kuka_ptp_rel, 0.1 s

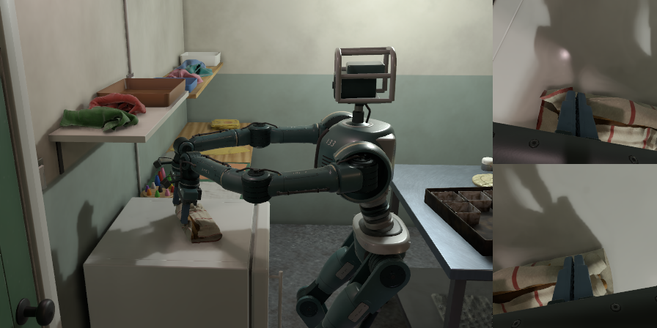R joints 90 0 -93 30 90 -78 11, 664 -61 76, 17 5 -98, 34 -94 1, 2. L joints 86 15 -85 62 76 -88 66, 606 94 73, 15 6 -99, 33 -94 0, 2. Torso joints 369. Base. Camera 320 1575 773, 5 -95 -32, -100 -5 0

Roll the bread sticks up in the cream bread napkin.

R: GRIP(0.0)
L: PTP_REL {A1 -0.02, A2 0.01, A3 -0.01, A4 0.11, A5 -0.02, A6 -0.01, A7 0.11}
L: GRIP(0.0)
